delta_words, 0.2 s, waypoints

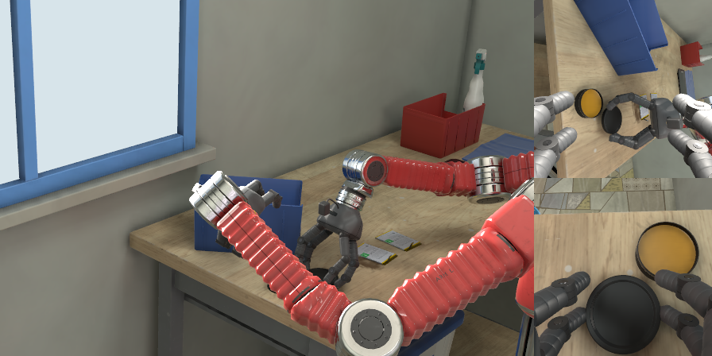R 154 859 1623, -36 84 -40, -75 -1 66, 56, tips 18 -36 147, 18 36 147, -18 41 147, -18 -41 147. L 14 706 1524, 26 53 81, 48 -80 37, 86, tips 18 51 147, 18 -51 147, -18 -51 146, -18 52 147. Camera 1773, 2 37 93, 100 -6 0

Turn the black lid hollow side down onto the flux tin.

R up 10 near 1 cw 1 open 1t500500500i500500500m500458487r500543487 L right 0 open 1t500500500i500499500m500500500r500500500
